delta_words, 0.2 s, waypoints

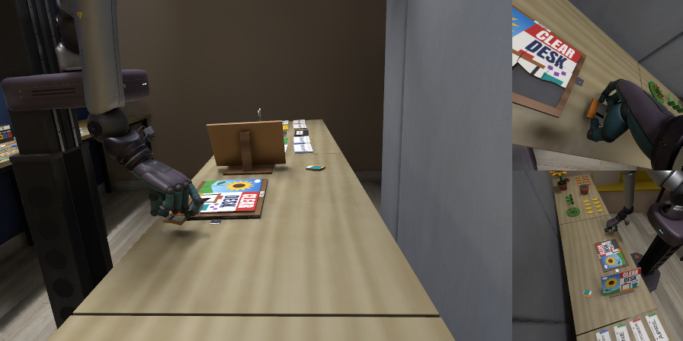R -186 287 676, 0 100 -1, 97 0 -24, 22, tips 16 20 107, 17 71 108, 6 45 62, -10 43 56, -22 41 51. Base. Camera 319, -2 27 96, 100 7 0

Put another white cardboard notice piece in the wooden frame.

R right 3 down 1 away 38 ccw 27 close 15t500508498i501491497m500500500r500500500l501500501 B500500500
